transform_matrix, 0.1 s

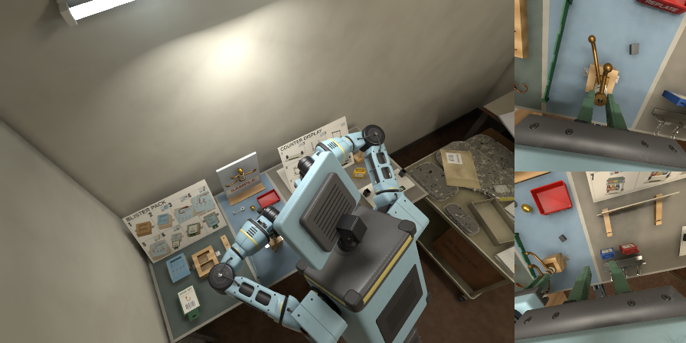R 410 -155 247, -1 0 -100, -31 -95 0, 34. L 424 65 127, 3 0 -100, -29 -96 -1, 21. Base. Camera 33 381 1394, 46 -34 -82, -70 -70 -11
right matrix: 0.951 -0.310 -0.008 0.410 -0.310 -0.951 0.004 -0.155 -0.009 -0.001 -1.000 0.247; gripper: 0.034
left matrix: 0.955 -0.293 0.034 0.424 -0.293 -0.956 0.002 0.065 0.032 -0.011 -0.999 0.127; gripper: 0.021
base: 0.000 0.000 0.000

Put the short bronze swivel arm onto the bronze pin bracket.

right matrix: 0.951 -0.309 -0.009 0.410 -0.309 -0.951 0.004 -0.154 -0.009 -0.001 -1.000 0.247
left matrix: 0.956 -0.293 0.034 0.424 -0.293 -0.956 0.002 0.065 0.032 -0.011 -0.999 0.123; gripper: 0.000
